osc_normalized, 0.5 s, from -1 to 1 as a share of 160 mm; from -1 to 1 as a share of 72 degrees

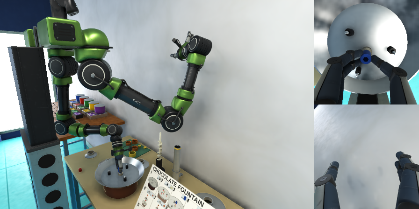R 566 -244 860, 62 73 29, 33 -58 75, 126, tips 0 -75 146, 12 74 147, -12 74 147. L 246 -86 138, 6 2 -100, -35 -93 -4, 15, tips 0 17 145, 12 -16 146, -12 -15 146. Base. Camera -207 -907 810, 65 71 -28, 74 -67 2

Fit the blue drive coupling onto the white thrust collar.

[0.000, 0.000, 0.000, 0.000, 0.000, 0.000, -1.00, 0.000, 0.000, 0.000, 0.000, 0.000, 0.000, 0.000, 0.000, 0.000, -0.003, -0.002, -0.019, 0.000, 0.000, 0.000, 0.99, 0.000, -0.023, -0.007, 0.000, 0.018, -0.006, 0.000, 0.016, -0.002, 0.000, 0.000, 0.000]
